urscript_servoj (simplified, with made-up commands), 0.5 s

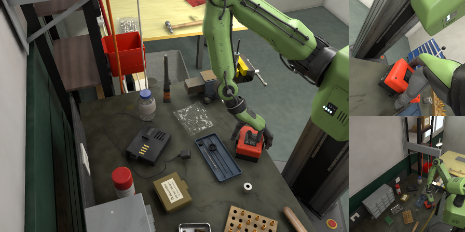R joints -41 138 139 22 25, 278 -152 827, 18 21 -96, -61 79 5, 96, tips 15 -12 123, 24 106 124, 6 106 125, -10 40 66. Torso joints 545. Camera 852 206 1678, -38 -54 -75, -81 58 0
servoj([-0.7156, 2.4039, 2.4347, 0.3875, 0.4402])
rq_move(0)
set_thumb([0.015, -0.012, 0.123])
set_index([0.024, 0.106, 0.124])
set_middle([0.006, 0.106, 0.125])
set_ring([-0.010, 0.040, 0.066])
set_torso([0.545])

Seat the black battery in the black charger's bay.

servoj([-0.7101, 2.4069, 2.4366, 0.3895, 0.4449])
set_index([0.024, 0.104, 0.125])
set_torso([0.533])
